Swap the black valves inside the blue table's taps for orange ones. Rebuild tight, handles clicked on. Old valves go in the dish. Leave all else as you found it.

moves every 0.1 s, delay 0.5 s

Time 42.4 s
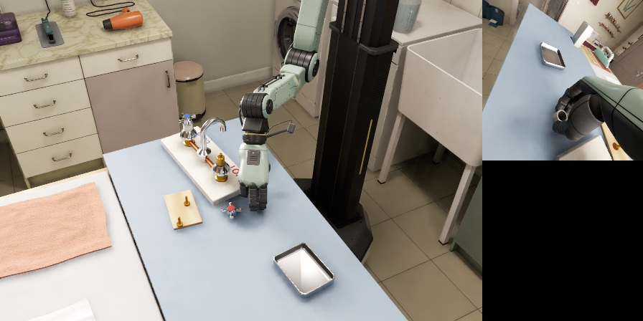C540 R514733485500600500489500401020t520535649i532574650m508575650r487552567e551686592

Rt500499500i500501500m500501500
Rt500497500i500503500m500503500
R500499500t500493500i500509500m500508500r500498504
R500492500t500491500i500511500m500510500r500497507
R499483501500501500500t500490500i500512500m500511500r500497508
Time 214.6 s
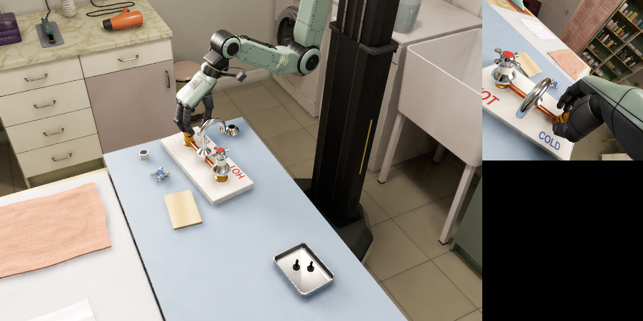C540 R468714547499600499419499441034t520531649i531582650m510587651r486548580e553692615

R498500513m500499500
R492500508i498490498m501503500
R480500500i498488498m501503501
R479499487i499491498
R487500474i500499500
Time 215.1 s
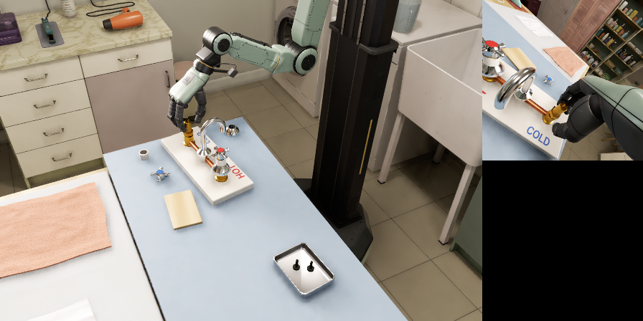C540 R462715554500600499419499442035t520531649i532590651m507579649r486548580e552692615

R497501476i501503501
R505500490
R509500497
R510500495t507504500i500501500
R507500492t508504500
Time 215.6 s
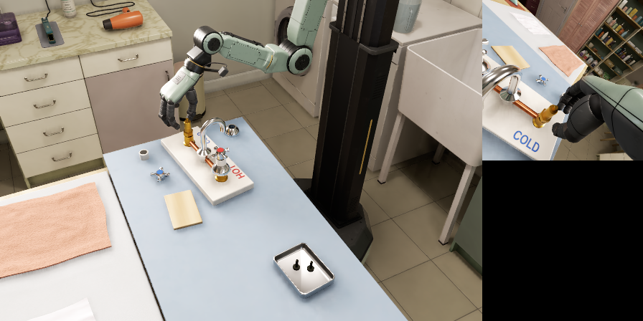C540 R455715550500600500418500442030t520531649i530578649m508582650r486548580e545690612

R504500489t509505500
R501500488t508508500
R498500489t506511499
R506500492t502511498
R521500495t499509498
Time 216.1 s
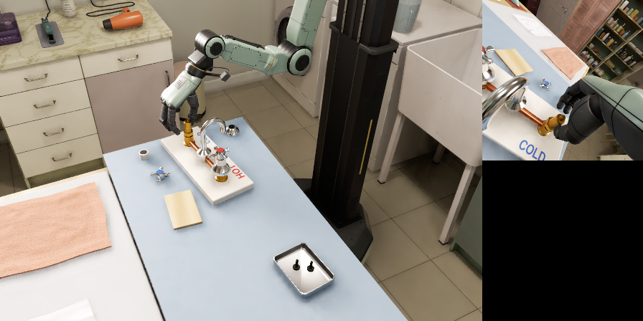C540 R458715547500600500419500442038t517524649i531582650m508582650r486548580e546690611

R527500505t497500500
R523500518t496496501
R510500518
R495500509t498497500
R488502509
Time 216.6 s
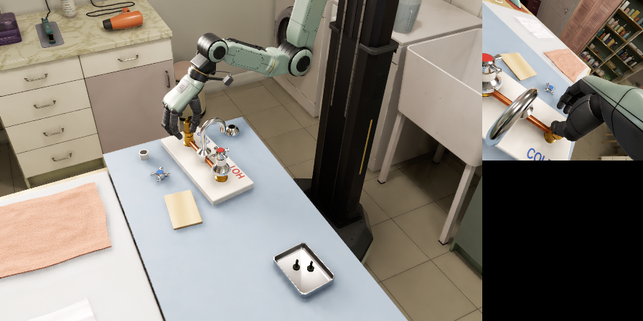C540 R462715542500600500419500442028t524535648i531582650m508582650r486548580e548690610

R488502515m498495498
R489501518m498493498
R490499517m498491497
R493499515
R498500513i498492499m501500500
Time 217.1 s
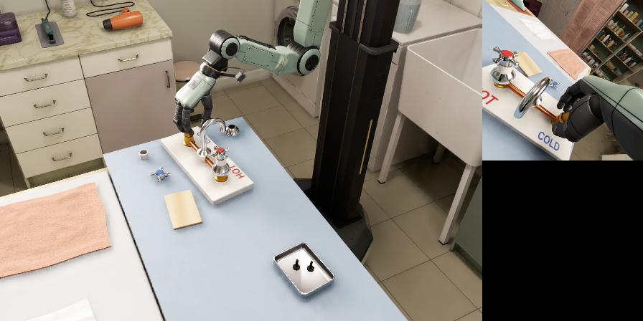C540 R465715548500600499419499441035t520531649i531582650m509587651r486548580e553692615

R492500508i498489498m501502501
R481500500i498488498m501503501
R488499488i499491498
R507500477i501500500
R514501480i501503501
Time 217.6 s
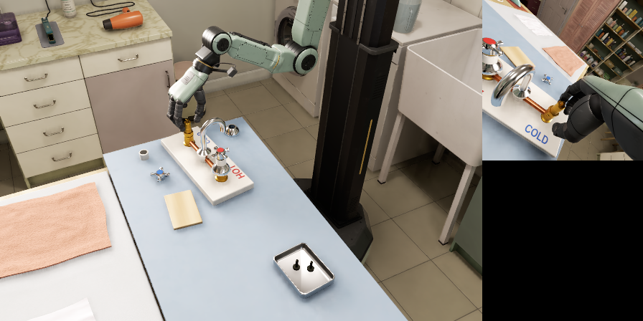C540 R462715555500600499418499442035t520531648i532590651m507579649r486548580e553692616

R508500492i501504501
hold
hold
hold
hold
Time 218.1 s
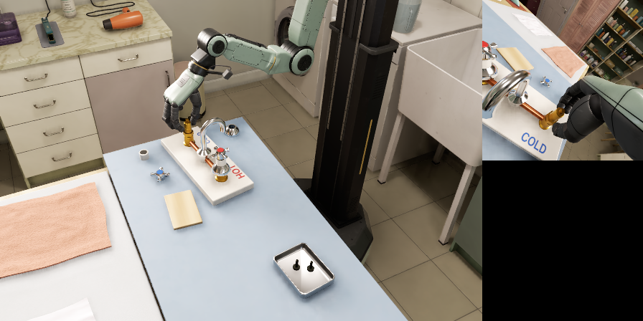C540 R461715548500600500419500442031t520531648i531580650m508582650r486548580e549691613

hold
R501500499
hold
hold
hold
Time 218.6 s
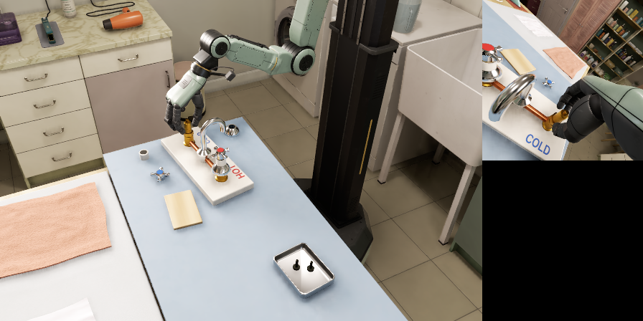C540 R461715549500600500419500442032t520531648i531582650m508582650r486548580e550691613

hold
R494499496
R489499492
R492500491
R498501492
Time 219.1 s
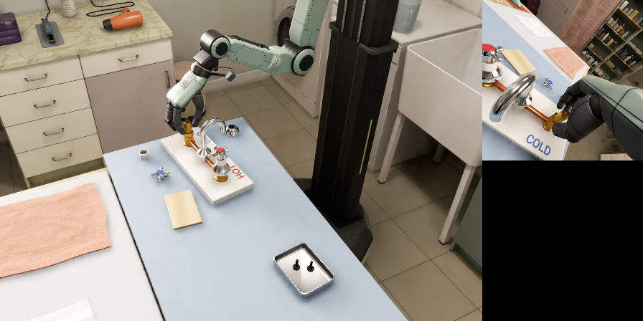C540 R461715549500600500419500442032t520531648i531582650m508582650r486548580e550691613

R499501492t501507499
R501501492t501509499
R511500492t501511499
R521500494t500511499
R523500506t500503500
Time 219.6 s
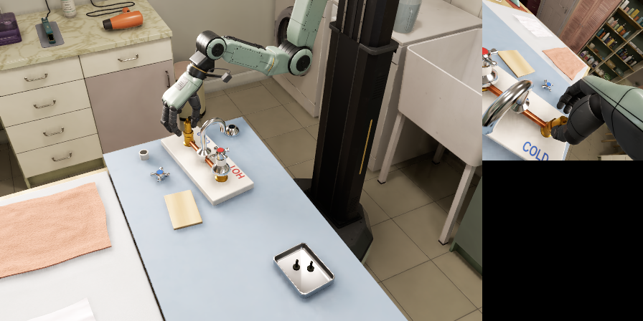C540 R458715546500600500419500442039t519524649i531582650m508582650r486548580e546690611

R517500517t500498500
R505500515
R494501509t500497500
R490502510m499495499
R491501514
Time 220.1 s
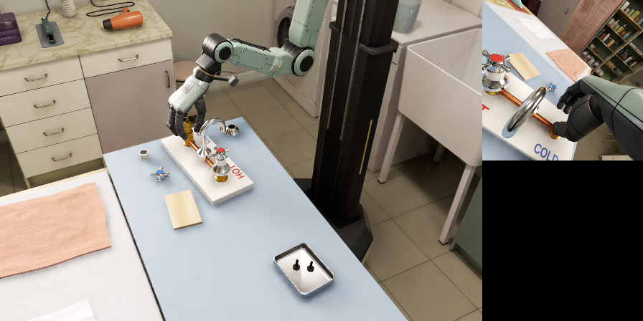C540 R466715544500600500419500442029t520534648i531582650m508582650r486548580e551691612

R492500516m499493498
R492499514m499492498
R494500513
R495500511i498493499m500499500
R488500506i498490499m500502501
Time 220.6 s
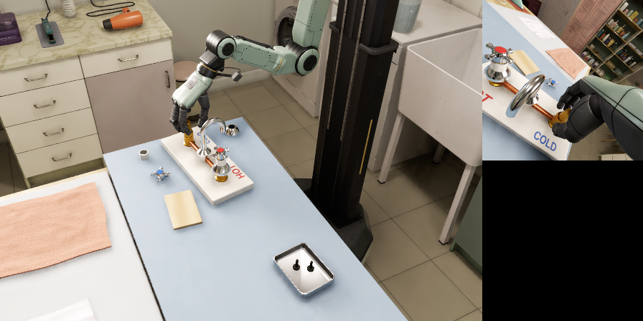C540 R464715551500600500419500442034t520530648i531583650m509585651r486548580e553692615

R482500498i498490498
R495500486m500502500
R511500478500498500500i500501500
R513500484500486500500i501503501m500501500
R505500495500473500500
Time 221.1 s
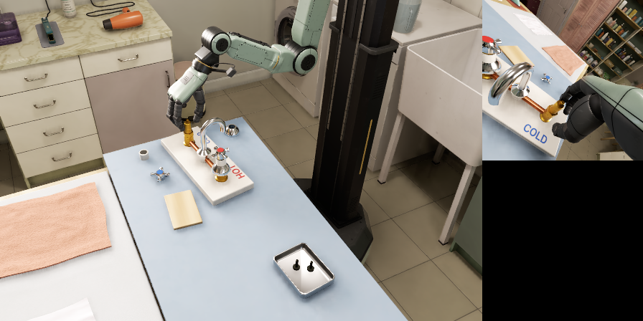C540 R460715555500600500419500442032t520530648i531583650m508580649r486548580e551691615

R500500501500466500500
R498500502500464500500
R498499500499463500500
R499499499499460499500
R500500500500460499500
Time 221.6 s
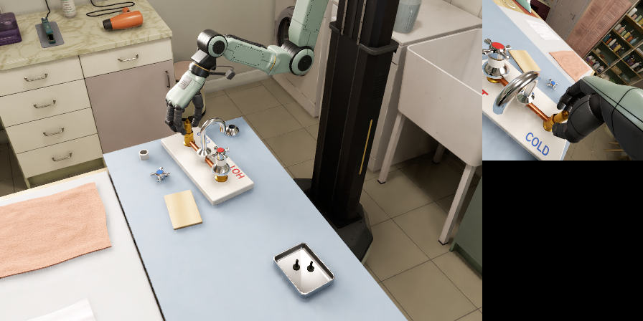C540 R461715548500600500433500426032t520530648i531581650m508582650r486548580e547690613

R499508501500474500500
R499517501500491500500
R501513501
R501504500500500500500
hold
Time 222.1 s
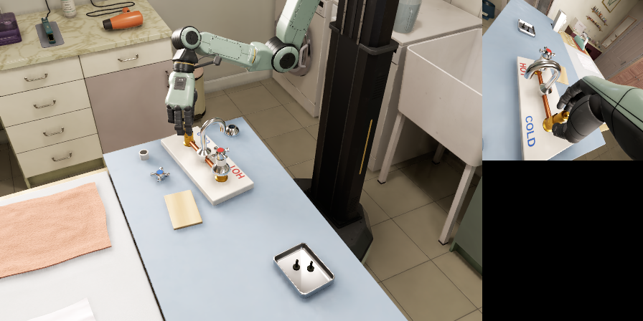C540 R461716548500600500499500400032t520530648i531581650m508582650r486548580e532686610

hold
hold
hold
R500499501
hold
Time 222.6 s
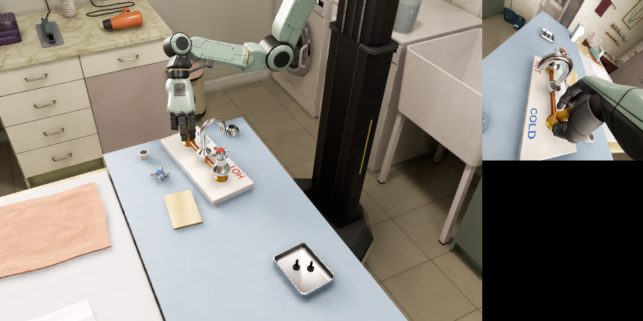C540 R461720548500600500507500400032t520530648i531581650m508582650r486548580e531685609

hold
hold
R500500500500503500500t500503500i500497500m500497500
R500500501500505500500t500505500i500495500m500495500
Ri500495500m500495500
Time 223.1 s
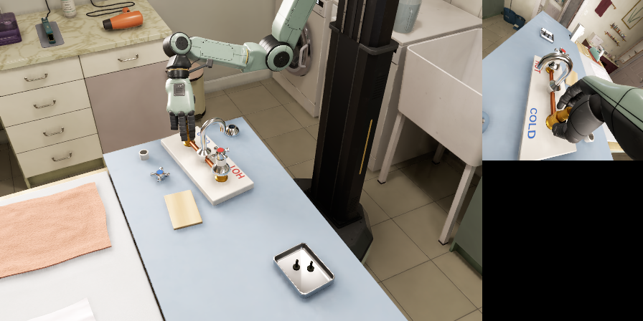C540 R461720549500600500507500400032t520530648i531581650m508582650r486548580e531685610

Rt500504500i500496500m500496500
Ri499498499m500499499
Rt501508498i499496499m500497498r500500497
Rt501514496i499494498m500494497r500500496
R500500500500503500500t501514496i499493498
R500500500500518500500t501515496i499492498m500493498r500500497
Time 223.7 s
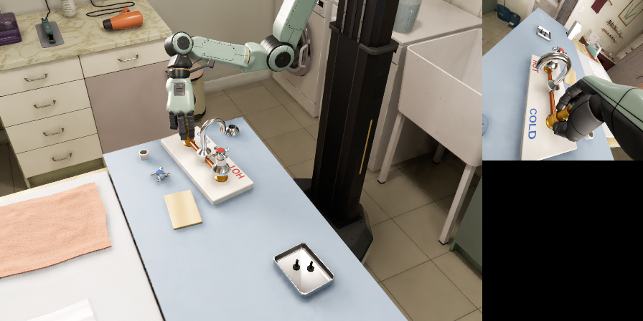C540 R461720549500600500503500400024t520534649i531577650m508577650r486548580e532686610

R500500500500533500500m500492498r500500497
R500499500500537500500t501516496i499491498r500500497
R500500500500536500500t501518495m499491497r500501497
R500500500500535501500t501520494i498490497m499490496r500501497
R500500500500533501500t502519494r500501497
R500500500500532501500t501518495i498492498m500492497r500501497
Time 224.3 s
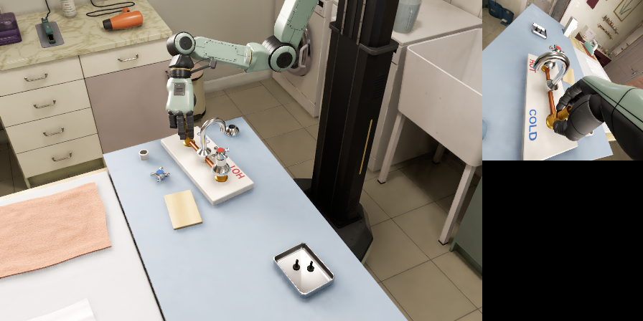C540 R461720549500600500484500401021t520536648i531576650m508577649r486548575e538688612

R500500500500532500500t501517495i499492497
R500500500500532500500r500501498
R500500500500532500500t501516495r500502498
R500499499500532500500
R500499500501533500500t501518495m499491497
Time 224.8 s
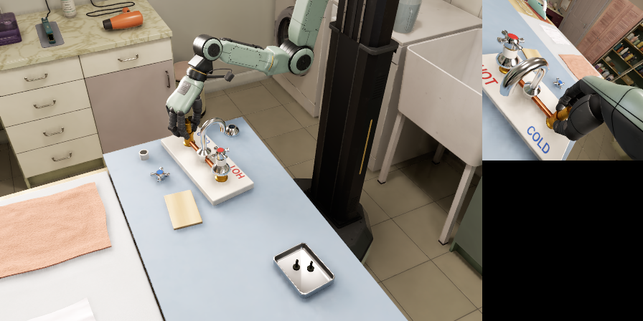C540 R461720549500600500426500433021t520536648i531575650m508576649r486550570e551691614

R500499500501535500500t502519494
R500499500500536500500i498491497m499490496
R500499500500526500500m500490496
hold
R500499501500502500500
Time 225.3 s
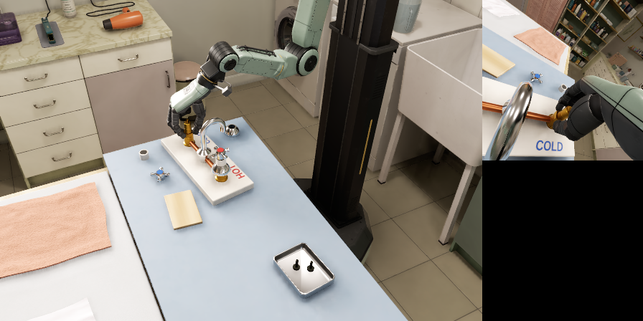C540 R461720549500600499401500489021t519536648i531575649m508576650r486552567e551691610

Rt505520494i498492498
Rt505518495i498493498m499490496
Rt502508498i499497499m500495498
R500500501t500499500i500500499m501500500
Ri500501500m500501500
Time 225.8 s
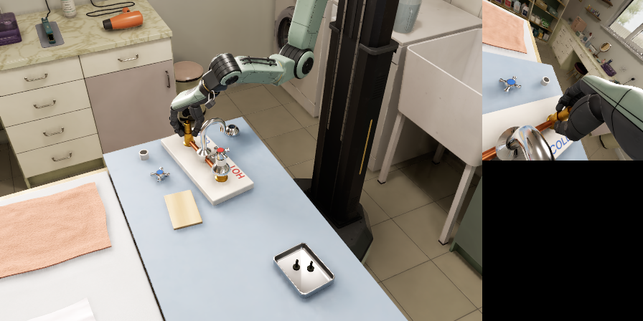C540 R461721548500600500405500532021t517536648i531574649m508577650r486552567e547689603

hold
Rt500500499i500501500m500501500
Rt500499500i500502500m500502500
Rt500495500i500506500m500506500r500499502
Rt501490500i500511500m500509500r500497507
R500494500t502488500i500513500m500510500r500497508
R500486500t502489500i500512500m500510499r500498508
R500475500t501490501i499510501m500510500r500499506
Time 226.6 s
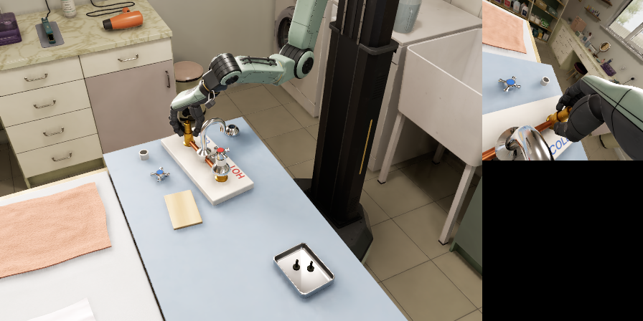C540 R461721549500600500405500532027t517533648i531578650m509580650r486552567e547689603

R500465500t500491500i499509500m500510500
R500467500r500500502
R500477500i500503500
R500487499501487499500r500500501
R500495500501470499500
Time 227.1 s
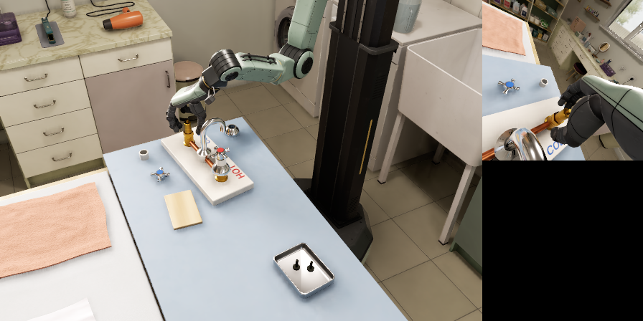C540 R461714549499600499405500532056t519518648i531594650m508594650r486548577e546688602

R500500501500462500500
R500500501499461500500
R500500501499462500500
R504499503499469500500
R510497506499481500500
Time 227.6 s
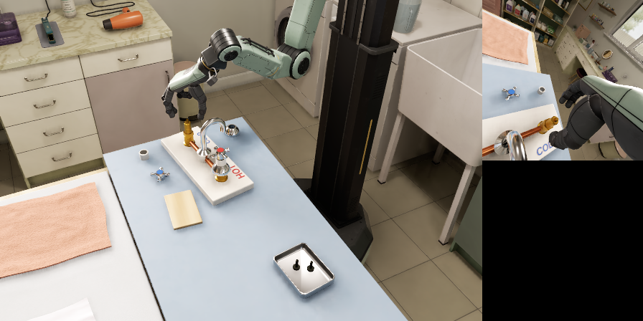C540 R461703548500600501400500503069t519513648i531600650m509600650r486548580e545688602

R521498513500488500500
R533502521500487500500
R539507526500485500500
R541510527500484500500
R539516525500484499500
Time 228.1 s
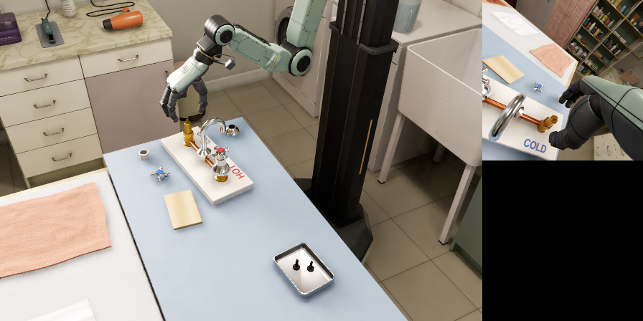C540 R463703550500600500412500452069t519513648i531600650m509600650r486548580e547690610

R536524523500484499500
R531532519500483499500
R522538514500483499500
R513536509500484499500
R505528504500484500500
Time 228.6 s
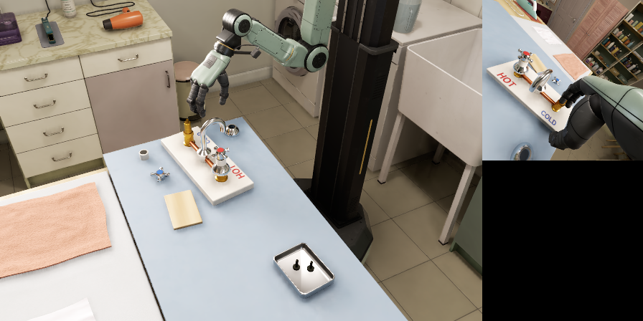C540 R485708564499600500432499427069t519513648i531600650m509600650r486548580e566693624

R501517501500488500500
R500506500
R500501500500499500500
hold
hold
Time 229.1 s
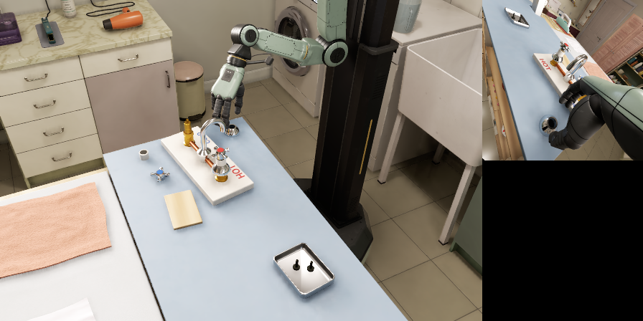C540 R494725570499600499456499410069t519513648i531600650m509600650r486548580e580692629

R501508501501500499500t500505501i500497500m500496500
R501516502t500506501i500495500m500495500
R501516501500500500500m500495500
R501513500t500504500i500495500m500495500
R501509500t500503500i500495500m500495500
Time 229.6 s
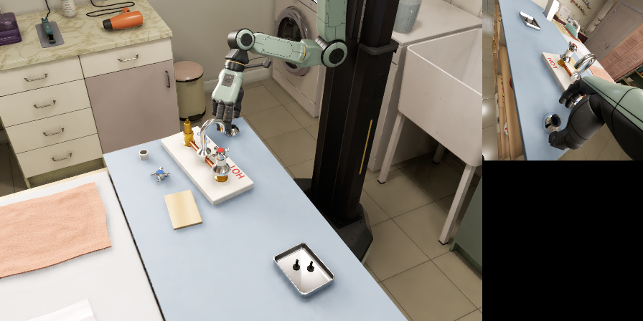C540 R494726570499600499460499408069t519513648i531600650m509600650r486548580e579692629

R500506500t500504500i500495500m500495500
R499503500t500504500i500495500m500495500
Rt500504500i500494500m500495500
Rt500505500i500494500m500495500
Rt500505500i500494500m500495500
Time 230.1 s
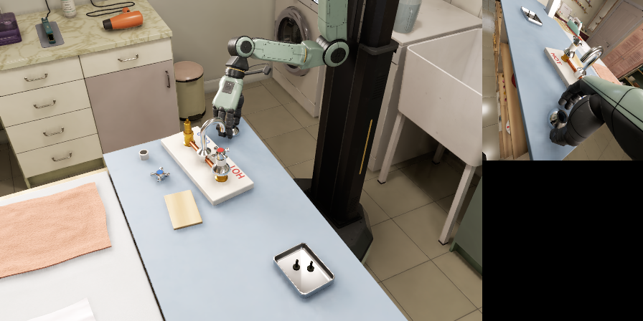C540 R495734571500600500460500408054t519519649i530593650m508593650r486548580e581692629

Rt500503499i500498499m500499499
Rt501509498i500497499m500497499r500500498
Rt501516497i499495499m499495498r500500496
R500499500t501517497i499493499m499493498
R500490500500503500500t501516497i499492498m500492498r500500496
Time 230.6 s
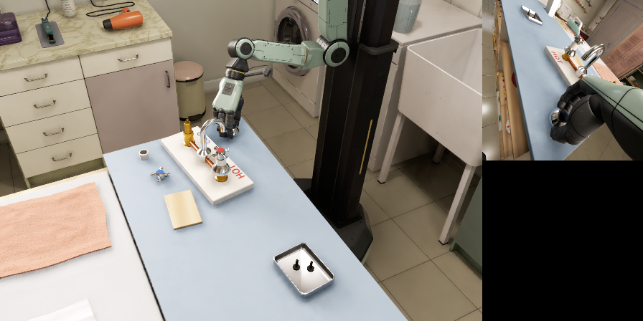C540 R494734571500600500460500408044t519522649i531585650m508586650r486548580e581692629

R499478499500506500500i499491498r500500497
R493465495500509500500r500500497
R486456491500512500500r500501497
R477456485500514500500
R470462480500514500500r500501497
R465469477500513500500
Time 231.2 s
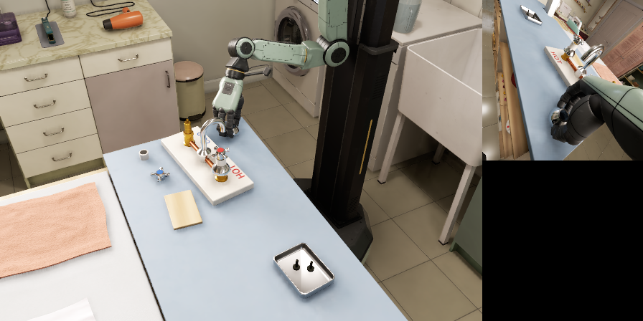C540 R494731571500600500457500410042t520525649i531585650m508586650r486548575e581692630

R461474475500513500500t500516497r500501497
R459479474500514500500
R460485474500513500500
R467500478500511501500i499492499r500502499
R477514485500509501500
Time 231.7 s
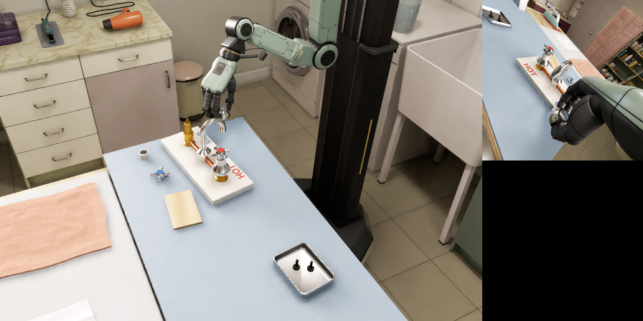C540 R483710563500600500437500423042t520525649i531585650m508586650r486550570e563693622

R489519492
R497516499499501501500
R501510501
R501503501500500501500
hold
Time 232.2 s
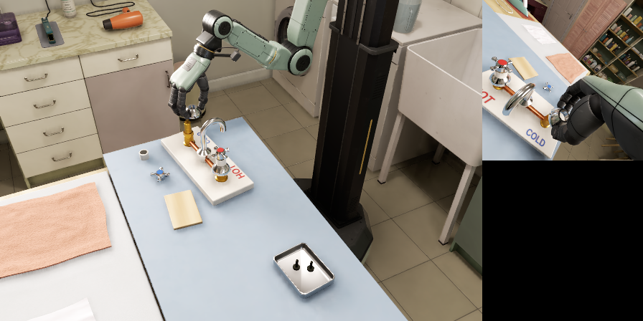C540 R462704550501600500420501440041t519525649i531585650m508586650r486551568e546690611

hold
hold
R501501501
hold
R501503500
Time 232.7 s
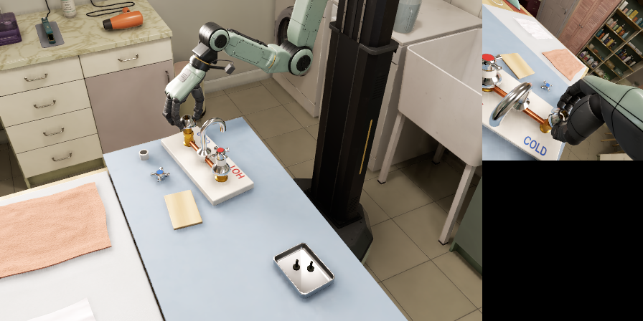C540 R461709549500600500419500442041t519525649i531584650m508586650r486552567e547690611

R500505500
R500505500
R500505500
R501505500
R501505500
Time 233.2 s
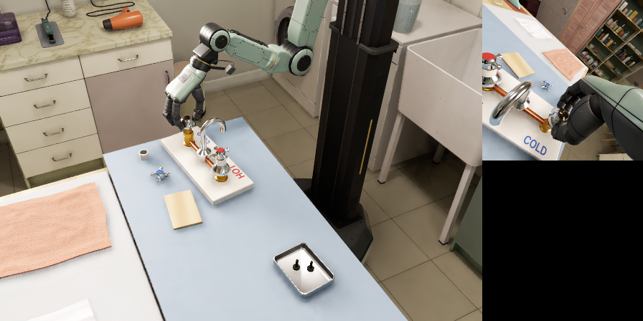C540 R461710549500600500419500442041t519525649i531584650m508586650r486552567e548690612

R500505500
R500504500
R500504500t502516497i499492498
R500505500
R500505500
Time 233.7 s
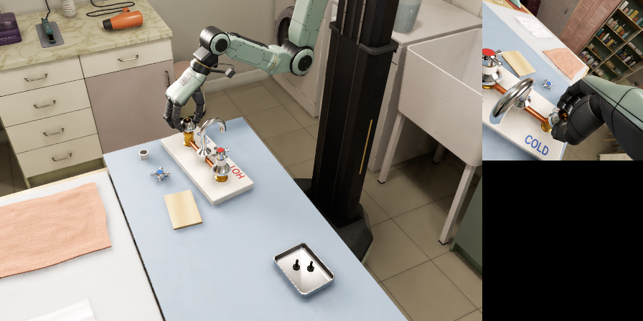C540 R461713549500600500419500442041t519525649i531584650m508586650r486552567e549691613

R500505500
R500505500
R500504500
R500504500
R500505500
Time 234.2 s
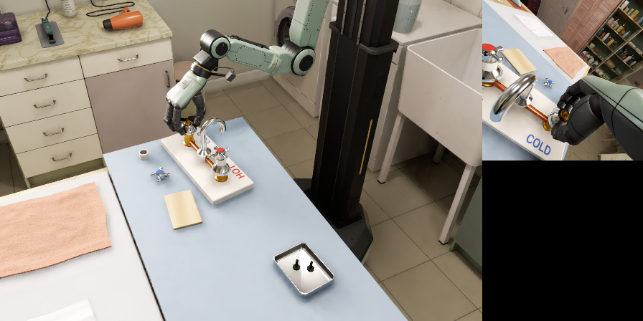C540 R461716549500600500419500442041t519525649i531584650m508586650r486552567e550691613

R500505500
R500504500
hold
R501501501
hold
